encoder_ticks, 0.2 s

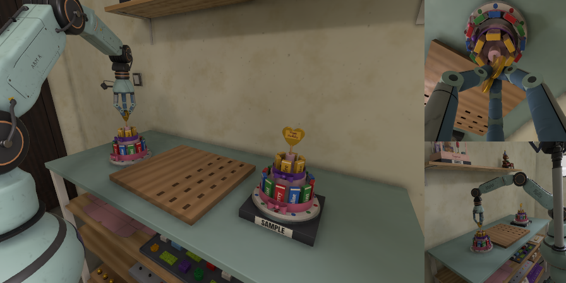R joints -30 37 69 0 72 32, 513 304 1080, -5 2 -100, 100 -3 -5, 1, tips 0 -11 146, 6 4 146, -6 4 145. Torso joints 311. Base. Camera -73 -555 1286, 79 51 -34, 55 -84 0
1707,2471,2830,2046,2862,2407,1,0,-11,146,6,4,146,-6,4,145,311,0,0,2048

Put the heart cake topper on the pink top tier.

1707,2471,2832,2046,2859,2407,0,0,-10,145,6,2,145,-6,3,145,311,0,0,2048
